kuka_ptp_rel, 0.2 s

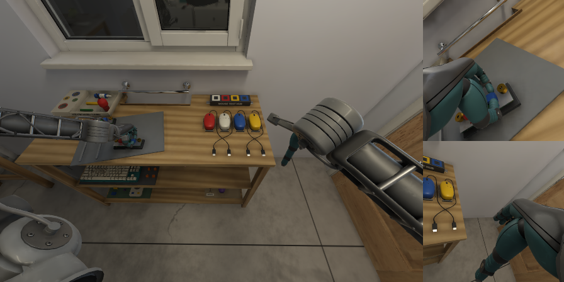R joints 97 16 -85 91 -119 87 -106, 579 40 236, 0 0 -100, 100 0 0, 96, tips 15 -12 123, 21 106 124, 4 106 125, -13 107 122. L joints 24 123 -69 122 36 -25 96, 318 619 32, 1 0 -100, -78 -63 0, 5, tips 17 -32 106, 18 -60 108, 7 -45 63, -10 -43 56. Torso joints 389. Camera 217 49 626, 46 40 -79, 66 -76 0

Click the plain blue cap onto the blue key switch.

R: PTP_REL {A1 0.02, A2 -0.17, A3 0.01, A4 -0.24, A5 -0.02, A6 -0.07, A7 -0.03}
L: PTP_REL {A1 -1.46, A2 1.44, A3 1.98, A4 -0.08, A5 2.76, A6 0.90, A7 -1.46}
L: GRIP(5.6)
L: SET_thumb({thumb_x 0.1, thumb_y 7.8, thumb_z 3.6})
L: SET_index({index_x -1.5, index_y -9.4, index_z 3.7})
